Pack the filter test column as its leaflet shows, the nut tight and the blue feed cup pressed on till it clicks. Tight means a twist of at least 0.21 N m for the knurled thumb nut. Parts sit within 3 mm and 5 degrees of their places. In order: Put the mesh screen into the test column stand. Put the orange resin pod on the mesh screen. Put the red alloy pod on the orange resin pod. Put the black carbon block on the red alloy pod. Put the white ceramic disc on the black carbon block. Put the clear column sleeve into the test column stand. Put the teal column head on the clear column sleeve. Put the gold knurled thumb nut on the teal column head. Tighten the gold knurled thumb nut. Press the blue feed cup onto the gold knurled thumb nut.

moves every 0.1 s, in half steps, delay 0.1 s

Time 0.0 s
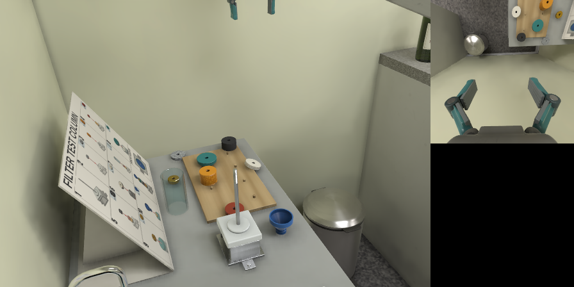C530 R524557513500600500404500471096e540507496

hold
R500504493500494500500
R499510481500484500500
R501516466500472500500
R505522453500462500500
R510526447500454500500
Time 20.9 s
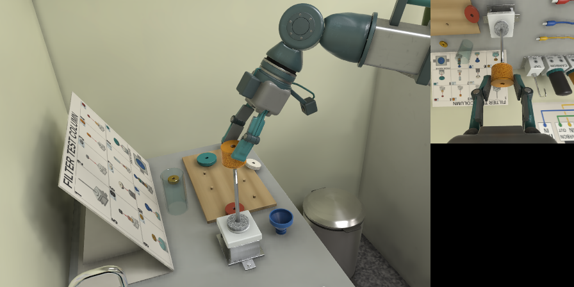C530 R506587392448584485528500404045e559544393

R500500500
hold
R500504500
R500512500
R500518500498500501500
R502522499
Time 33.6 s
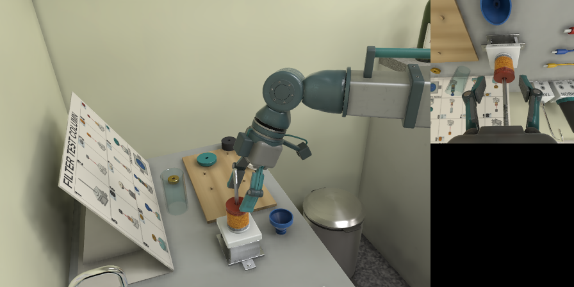C530 R509614396462592489528500404066e554562394

R530474624506500484500
R514490640506500484500
R502506646506500484500
R491516648505500482500
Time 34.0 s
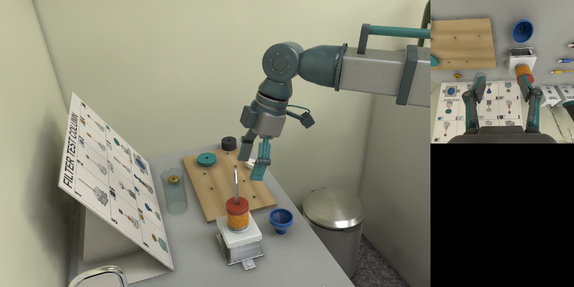C530 R513611416470595491529500404066e552558411

R484524645505500482500
R480528646505500482500
R476532644506500484500
R475536642506500484500
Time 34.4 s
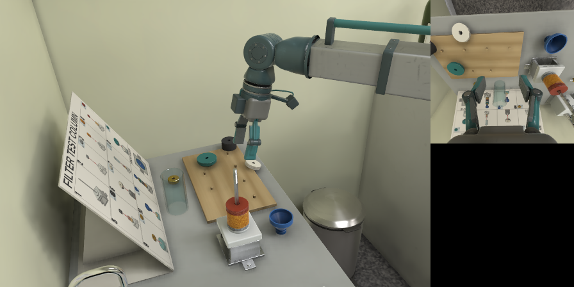C530 R510615440480598493529499404066e543560431

R474540640506500484500
R474542640506500484500
R471542640506500484500
R471544640506500484500
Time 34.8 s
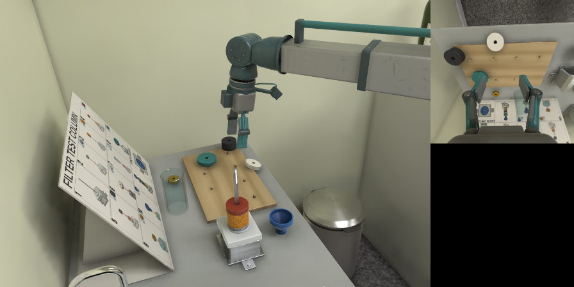C530 R506622462488599496529500404066e533565450

R473546636506500484500
R477546631506500484500
R483540610505500487500
R488530585505500489500
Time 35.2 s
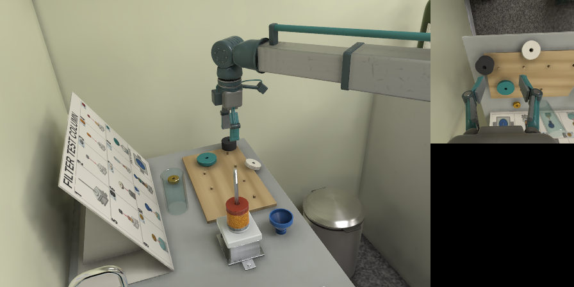C530 R503629484497600499529500404066e524571469

R493518551
hold
hold
hold
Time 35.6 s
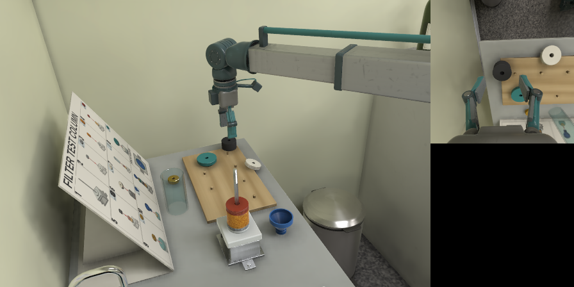C530 R502631490500600500529500404066e521573475

hold
R500520500
R500538500
R500554500
R500554500
